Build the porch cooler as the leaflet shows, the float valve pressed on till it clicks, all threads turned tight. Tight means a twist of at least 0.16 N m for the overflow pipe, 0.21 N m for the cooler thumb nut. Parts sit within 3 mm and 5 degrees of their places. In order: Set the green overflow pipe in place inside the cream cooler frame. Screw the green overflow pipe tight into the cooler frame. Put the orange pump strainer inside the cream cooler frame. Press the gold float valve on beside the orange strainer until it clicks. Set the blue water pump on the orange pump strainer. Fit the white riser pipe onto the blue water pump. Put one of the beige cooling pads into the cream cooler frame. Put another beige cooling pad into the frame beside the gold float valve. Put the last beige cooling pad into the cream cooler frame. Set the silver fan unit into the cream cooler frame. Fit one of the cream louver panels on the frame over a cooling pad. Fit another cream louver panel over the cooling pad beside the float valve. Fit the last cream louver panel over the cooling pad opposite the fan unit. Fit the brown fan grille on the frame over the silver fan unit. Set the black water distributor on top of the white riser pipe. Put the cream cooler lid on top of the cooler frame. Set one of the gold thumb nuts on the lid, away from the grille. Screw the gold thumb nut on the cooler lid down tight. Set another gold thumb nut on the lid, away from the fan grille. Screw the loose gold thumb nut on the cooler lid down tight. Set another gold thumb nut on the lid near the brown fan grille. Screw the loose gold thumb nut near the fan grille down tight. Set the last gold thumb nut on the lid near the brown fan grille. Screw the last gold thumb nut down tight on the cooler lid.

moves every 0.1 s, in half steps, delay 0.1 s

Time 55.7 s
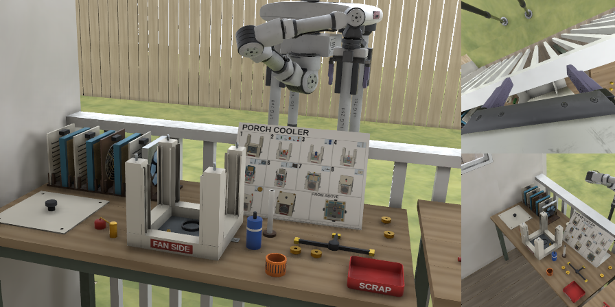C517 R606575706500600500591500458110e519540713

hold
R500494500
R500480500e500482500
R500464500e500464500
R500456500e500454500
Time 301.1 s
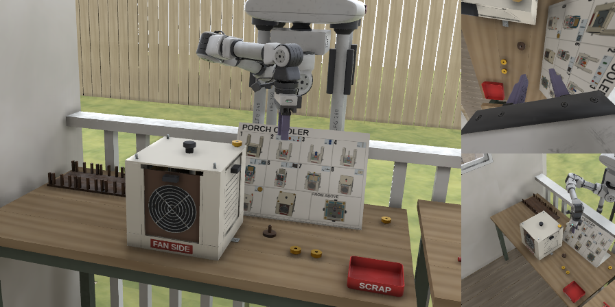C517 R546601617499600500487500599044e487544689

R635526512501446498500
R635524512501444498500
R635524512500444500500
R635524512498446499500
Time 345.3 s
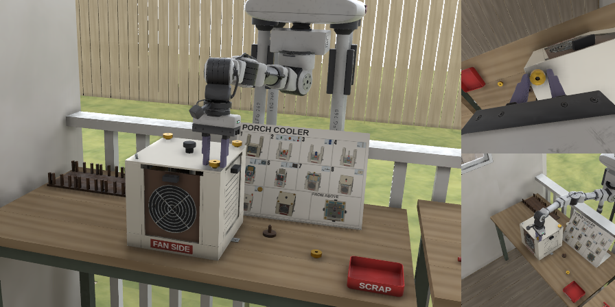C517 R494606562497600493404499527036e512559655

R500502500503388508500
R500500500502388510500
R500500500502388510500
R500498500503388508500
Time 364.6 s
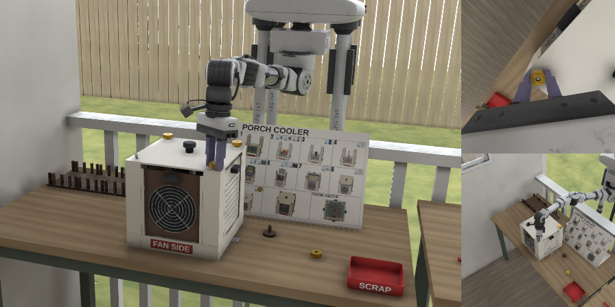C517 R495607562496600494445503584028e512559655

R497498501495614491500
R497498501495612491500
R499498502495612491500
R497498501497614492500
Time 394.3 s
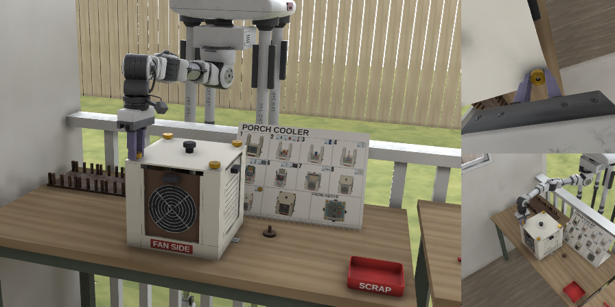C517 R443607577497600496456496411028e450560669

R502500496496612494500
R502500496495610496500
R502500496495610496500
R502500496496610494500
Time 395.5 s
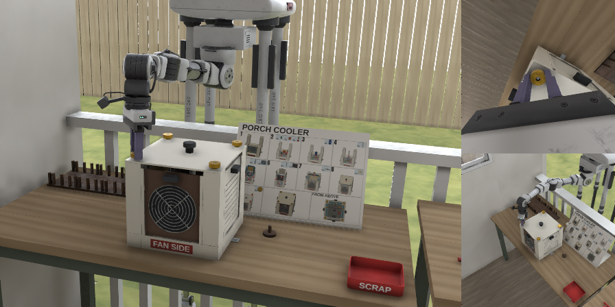C517 R443607577497600496467503594028e450559669

R499502497496612494500
R499502497494612493500
R499502497496610494500
R499502497496610494500
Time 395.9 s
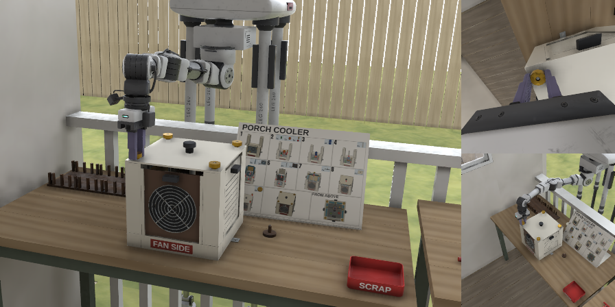C517 R443607577498600496543505590028e450559669

R499502497498606495500
R498500499497588497500
R500500500497562497510
R500500500498536499508
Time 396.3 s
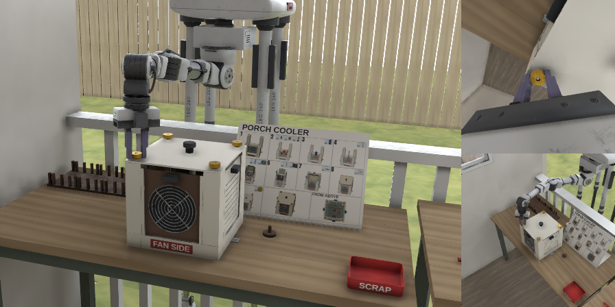C517 R443607577498600496589504545027e451559669

R500500500500510500500
R500500500501462503500
R501500498500418504500
R498500499502394505500
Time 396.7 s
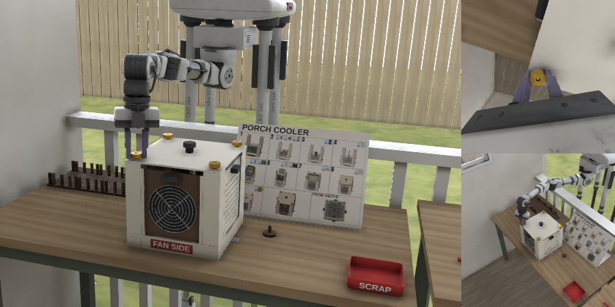C517 R443607577498600496596503527030e450559669

R498500499502390505500
R500502500502390505500
R500500500501390507500
R500500500501390507500
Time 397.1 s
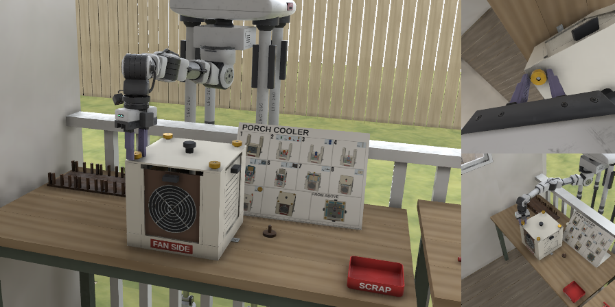C517 R443607577498600495545505589035e450559669

R500500500501390507500
R500500500502390505500
R500500500502390505500
R500500500504390506500
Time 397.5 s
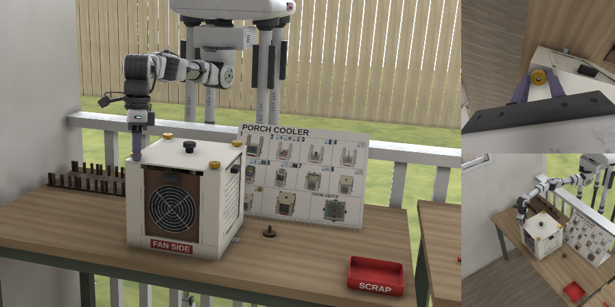C517 R443607577498600495469504595035e449559670

R500500500503388508500
R500500500501388507500
R500500500502390505500
R500500500502390505500
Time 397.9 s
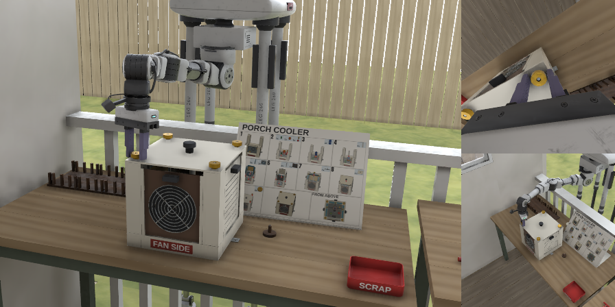C517 R443607577498600495416500554035e450560669

R501500498502390505500
R500500500502390505500
R500500500502390505500
R500500500501388507500
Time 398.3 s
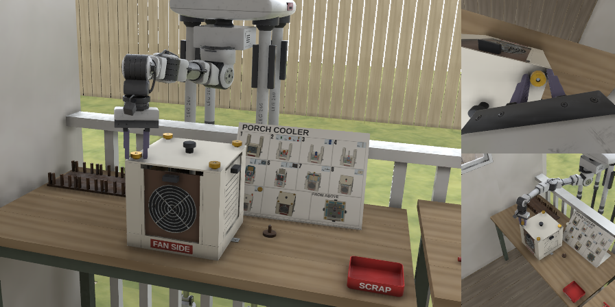C517 R443607577498600495405497471035e450560669

R500500500501388507500
R500498500502390505500
R499500502504390506500
R500500500504390506500
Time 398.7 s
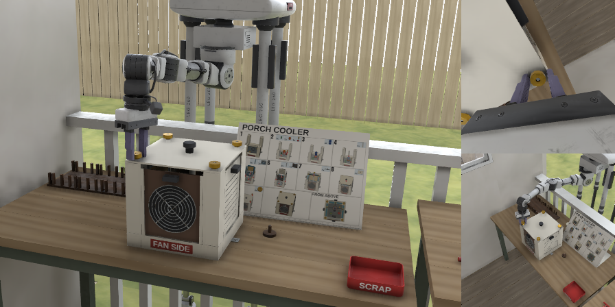C517 R443607577498600495453495412035e450560669

R500500500501390507500
R500500500502390505500
R500500500502388505500
R501500498502388505500
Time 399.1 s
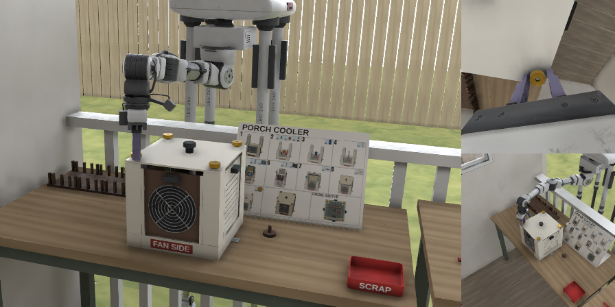C517 R443607577498600495529496404035e450560669

R500500500502396505500
R500500500500434504500
R500500500501474503500
hold
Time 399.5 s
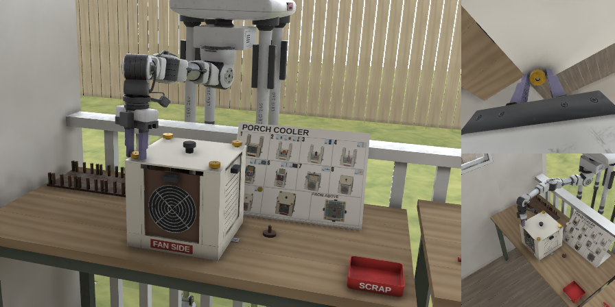C517 R443607577498600495581499441035e450560669

R500500500500500500500
hold
hold
R500500500502482501500
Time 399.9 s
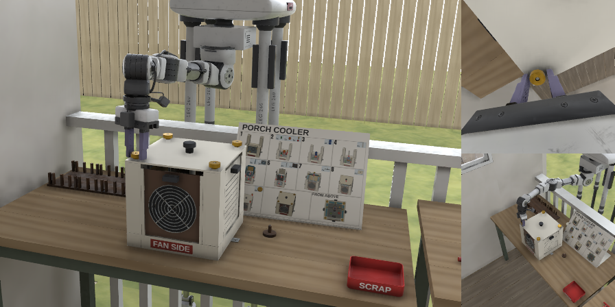C517 R443607577498600495583499445035e450560669

R500500500501464503488
R500500500501468503500
R500500500500482500500
R500500500
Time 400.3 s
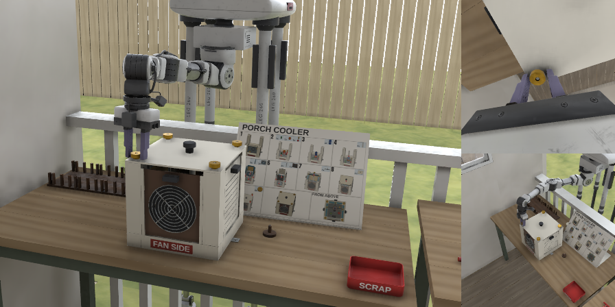C517 R443607577497600495592500460035e450560669

hold
hold
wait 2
R500500500499544497500
R500500500498588495500
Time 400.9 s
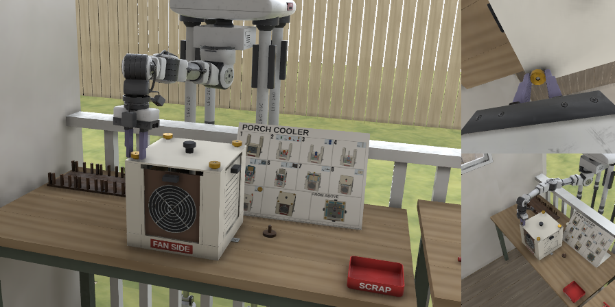C517 R443607577498600495593500462028e450560669

R500500500498610495500
R503500499497612492500
R503500499497612492500
R503500499495612491500
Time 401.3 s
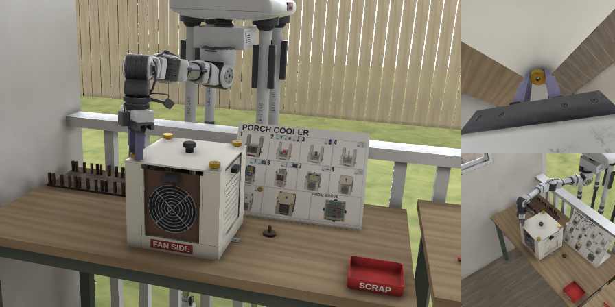C517 R443607577497600496548498412028e451560669

R501500498494612493500
R501500498494612493500
R501500498496612494500
R502500496496612494500
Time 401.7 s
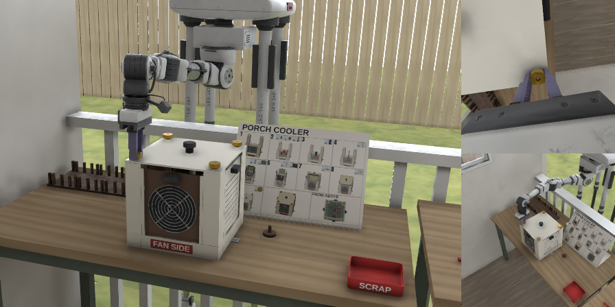C517 R443607577498600496471495404028e450560669

R502500496496612494500
R502500496496612494500
R502500496496612494500
R502500496496612494500
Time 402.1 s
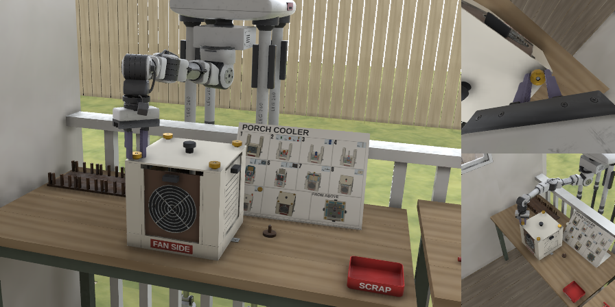C517 R443607577498600496412496453027e450560669

R500500496496612494500
R500500496496612494500
R500500496496612494500
R500502496496612494500
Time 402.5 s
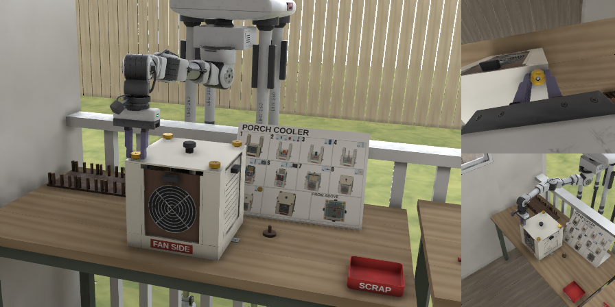C517 R443607577498600496404499529028e450560669

R500502496496612494500
R499502497496612494500
R499502497494612493500
R499502497494612493500
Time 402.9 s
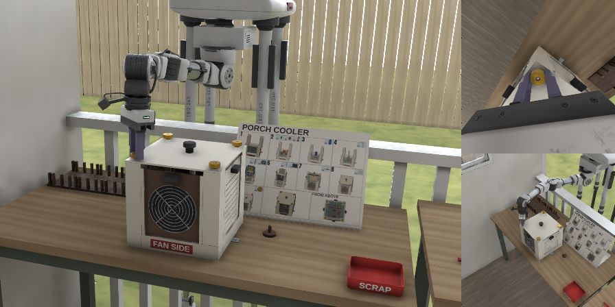C517 R443607577497600496453502588027e451559669

R499502497494612493500
R499502497496612494500
R499502497496612494500
R499502497496606494500
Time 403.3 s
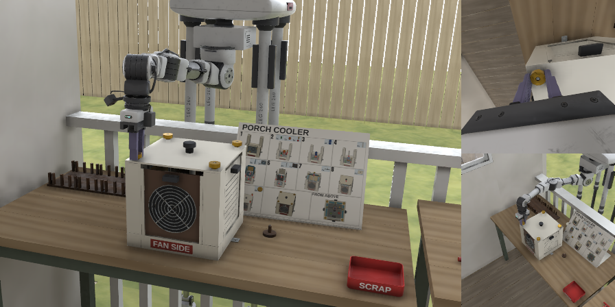C517 R443607577498600496530505595028e450559669

R499502497497570497500
R498500499498532499500
hold
hold
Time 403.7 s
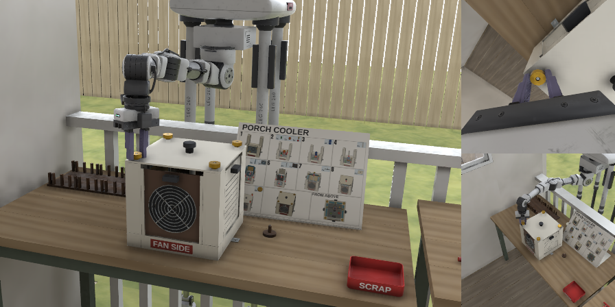C517 R443607577498600496572505569029e450559669

R498500499500500500510
R498500499500500500507
hold
hold
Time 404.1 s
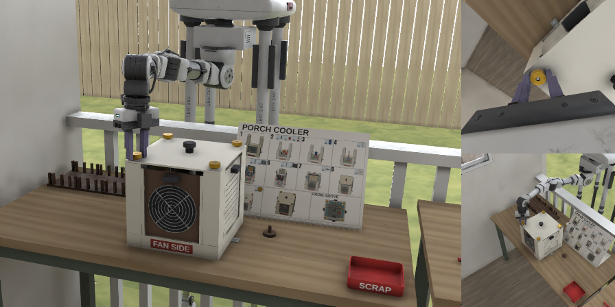C517 R443607577498600496572504569032e450559669

hold
hold
hold
hold
R502476501
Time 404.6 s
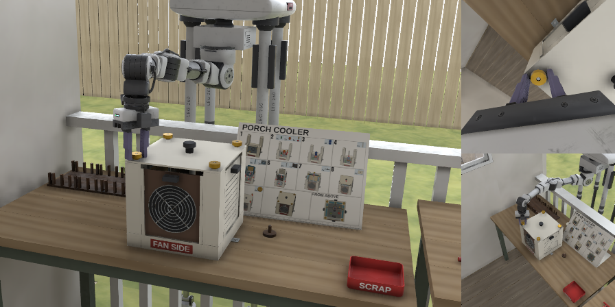C517 R443607577498600495572505569036e450559669

R501448503
R506414516
R510400535
R516408558
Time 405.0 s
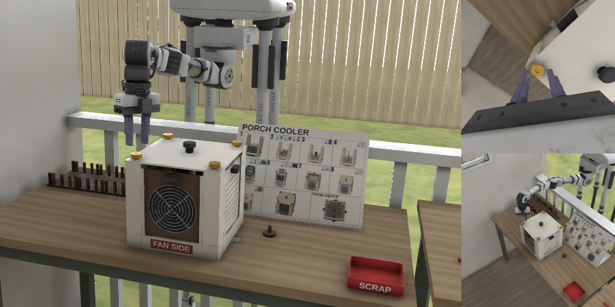C517 R444595579498600495572505569036e451554670

R518428572
R519450565e437468557
R513464550
R508482526
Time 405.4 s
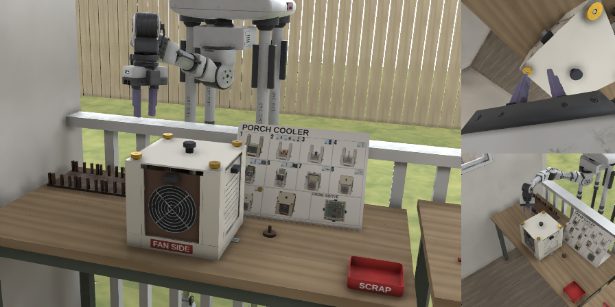C517 R446582590497600495572506569036e439544681

hold
hold
R500502500
hold
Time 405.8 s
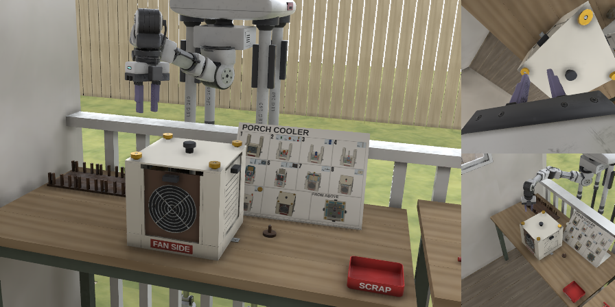C517 R448580593498600495572505569036e436543684

hold
hold
hold
hold
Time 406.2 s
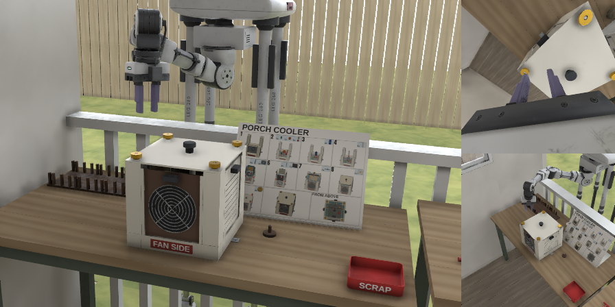C517 R448580593498600495572505569036e436543684

hold
hold
hold
hold
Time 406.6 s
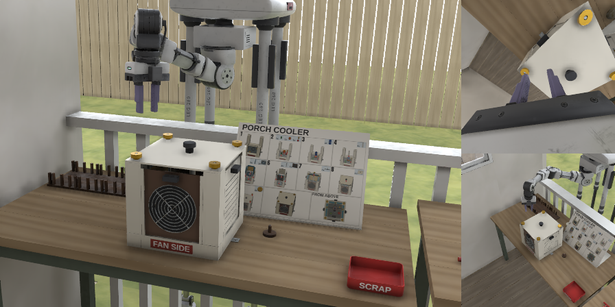C517 R448580593498600495572505569036e436543684

done
